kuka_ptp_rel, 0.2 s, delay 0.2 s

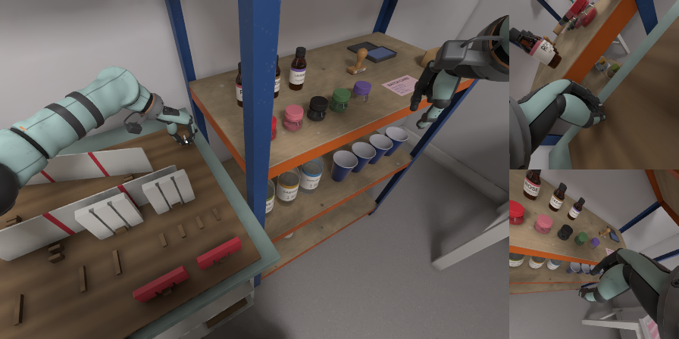R joints 114 92 -79 126 112 -96 101, 467 -261 251, 0 0 -100, 98 -18 0, 18, tips 13 18 105, 13 61 105, 6 36 62. L joints 75 49 -56 61 124 -74 -27, 641 192 32, 0 0 -100, -40 92 0, 4, tips 14 -30 104, 19 -46 105, 5 -48 105. Torso joints 211. Base. Head 0 40. Camera 164 0 469, 65 0 -76, 0 -100 0

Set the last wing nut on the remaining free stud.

R: PTP_REL {A1 -0.03, A2 -0.03, A3 -0.01, A4 -0.05, A5 -0.03, A6 0.03, A7 -0.03}
R: GRIP(18.5)
L: PTP_REL {A1 3.31, A2 1.55, A3 0.60, A4 0.78, A5 2.28, A6 -4.02, A7 3.58}
L: GRIP(0.0)
